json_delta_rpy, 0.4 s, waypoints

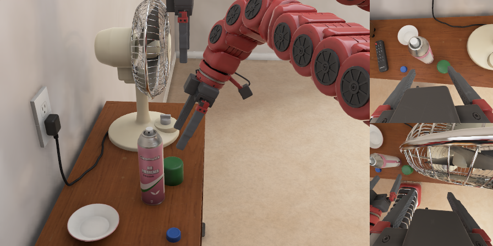R 598 -392 1236, 0 0 -100, 0 -100 0, 80. L 596 -213 1110, 44 13 -89, 14 -99 -7, 80. Camera 537 527 1590, 6 -85 -52, -100 -7 0

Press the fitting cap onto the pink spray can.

{"right": {"position": {"x": 0.8, "y": 0.0, "z": 0.2}, "rotation": {"roll": -0.1, "pitch": -0.1, "yaw": 0.0}}, "left": {"position": {"x": 9.4, "y": -35.8, "z": -72.3}, "rotation": {"roll": -2.1, "pitch": -13.5, "yaw": 1.6}}}
